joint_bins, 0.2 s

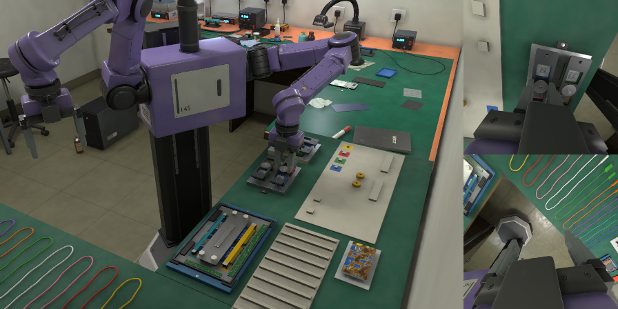R joints 165 -15 -51 105 49 -93 -26, 365 -459 1090, 0 0 -100, 0 -100 0, 94. L joints 114 49 65 126 -55 -90 42, 395 148 856, 0 0 -100, -83 -56 0, 29. Torso joints 655. Base. Camera 1260 -489 1563, -75 40 -53, 47 88 -1

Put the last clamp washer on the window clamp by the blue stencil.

128 128 128 128 128 128 128 255 128 128 128 128 127 128 128 63 128 128 128 128
